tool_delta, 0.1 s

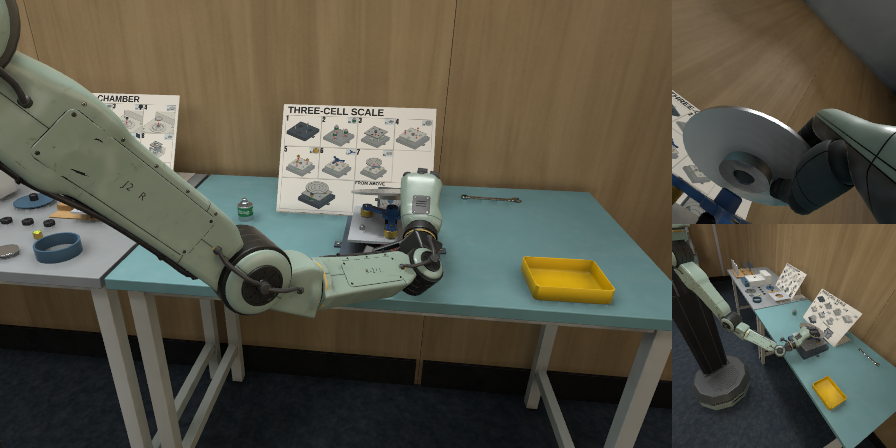R 174 399 996, 17 28 94, 5 -96 28, 0, tips 19 42 148, 28 59 149, 5 61 149, -16 62 145. Base. Camera 1405, 0 44 90, 100 0 0

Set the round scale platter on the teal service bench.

R500502499500500501501t503531487i498488494m500494497r500494497 B500500500
